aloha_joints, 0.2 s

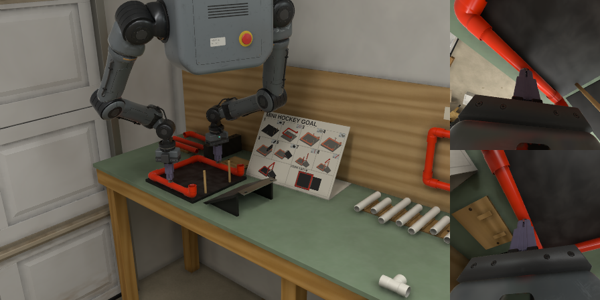R joints 9 7 -14 67 -32 -72 38, 440 -191 66, 0 0 -100, -9 100 0, 2. L joints 33 18 -74 70 -58 -46 -97, 359 73 68, 0 0 -100, -62 -79 0, 2. Torso joints 768. Base. Camera -1390 665 873, 84 -41 -36, -45 -89 -4
[0.569, 0.307, -1.297, 1.230, -1.020, -0.808, -1.694, 0.02, 0.164, 0.127, -0.241, 1.170, -0.552, -1.262, 0.662, 0.02, 0.768, 0.000, 0.000, 0.000]

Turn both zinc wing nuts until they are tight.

[0.570, 0.305, -1.296, 1.227, -1.019, -0.809, -1.694, 0.43, 0.160, 0.130, -0.245, 1.177, -0.550, -1.255, 0.662, 0.43, 0.768, 0.000, 0.000, 0.000]
